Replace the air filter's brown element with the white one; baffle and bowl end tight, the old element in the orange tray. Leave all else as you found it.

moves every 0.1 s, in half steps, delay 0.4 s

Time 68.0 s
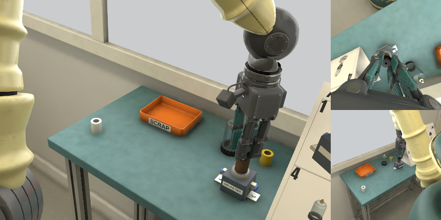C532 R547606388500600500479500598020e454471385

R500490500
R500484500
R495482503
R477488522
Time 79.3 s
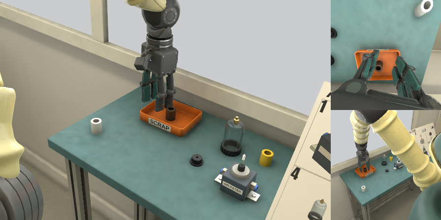C532 R500617448500600500436500577046e424481396

R413502470499468502500e505468441
R431504474499472502500
R453510482499482502500
R471510492499492502500
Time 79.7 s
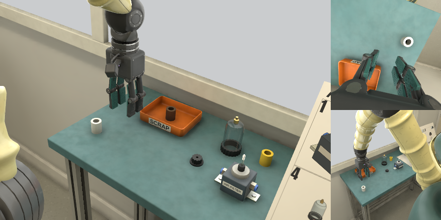C532 R480618441501600500418500557046e420473383

R490506497
hold
R500500500
hold
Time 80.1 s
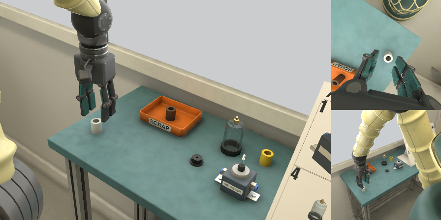C532 R465619436501600500408500540046e419469373

hold
R500512500500498500500
R501526502
R503530503
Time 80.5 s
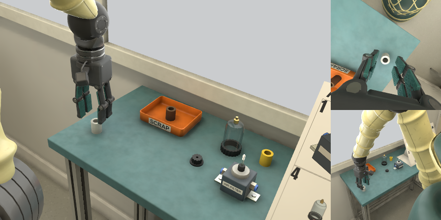C532 R463620435500600500408500539046e419469373

R502526501
R500516500
R500510500
hold
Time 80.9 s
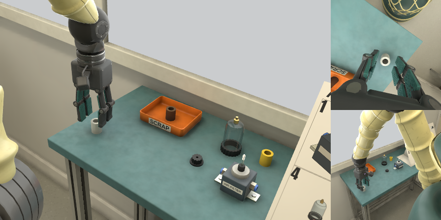C532 R464623436500600500408500538046e421469376

R500502500
R500500500500500500460
R500500500500500500460
R500500500500500500460
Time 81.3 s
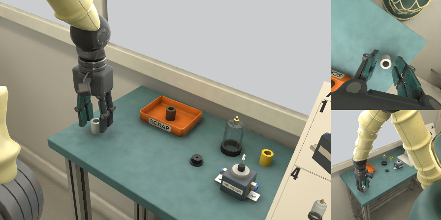C532 R464627436500600500408500538046e424471380

hold
hold
hold
hold
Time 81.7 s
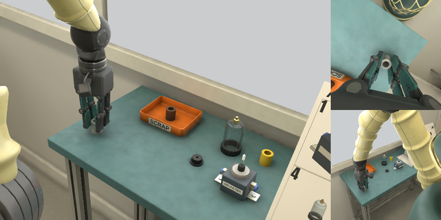C532 R464627436500600500408500538022e424471380

hold
R498494499500510500500
R498490499500520500500
R498486499500522500500
R504482499500522500500e485496487
R524470488500522500500e507486475
R545460474500522500500e514480467
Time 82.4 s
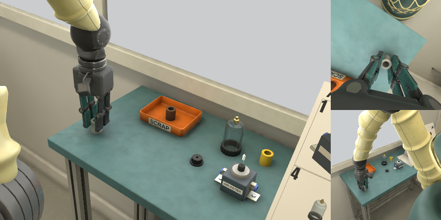C532 R464626436500600500410500543022e423471380

R566464461500522500500e521482471
R577472456498522499500
R584478454499520498500
R585478452499522498500
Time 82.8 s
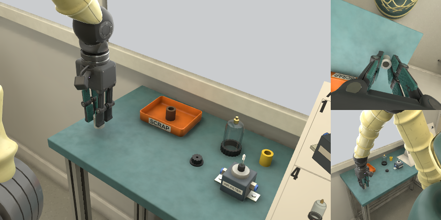C532 R467621434500600500418500558022e420470376

R585476450499522498500e513496498
R585476452499522498500e510498503
R584476454499522498500e518498501
R585476452499520498500e525498501
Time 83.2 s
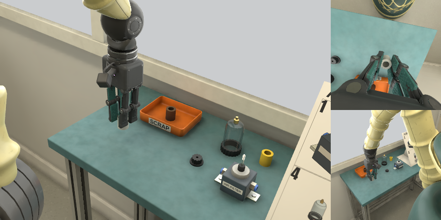C532 R484615424499600500429499570022e427466371

R585476452498522499500e531496501
R584476454499522498500e533498501
R587476452499522498500e534498504
R585476452499522498500e532502511
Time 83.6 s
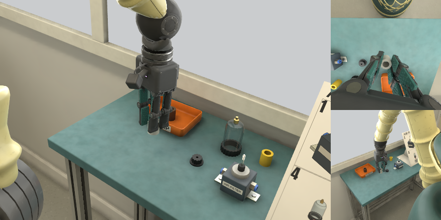C532 R503610413499600500442499581022e433464369

R587478452499522498500e524510526
R585478452499522498500e513520548
R584476454498522499500e521518544
R577478458498520499500e536510525
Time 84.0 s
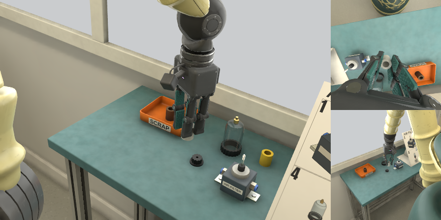C532 R522604403499600501456499590022e441463368

R560492465499514498500e536506513
R540502478499508498500e529504508
R517502490e515504506
R505500497e503502503
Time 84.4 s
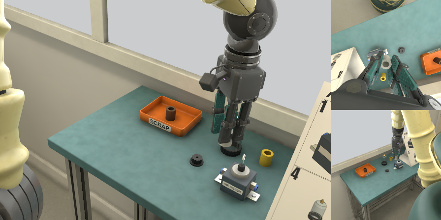C532 R540600393499600500472499596022e448465374

Re499500502
hold
R499502502
R498518499
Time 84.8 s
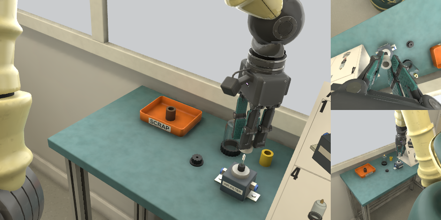C532 R547600389500600500477500597022e454466376

R498534499
R500540500
R499536502
R498528499
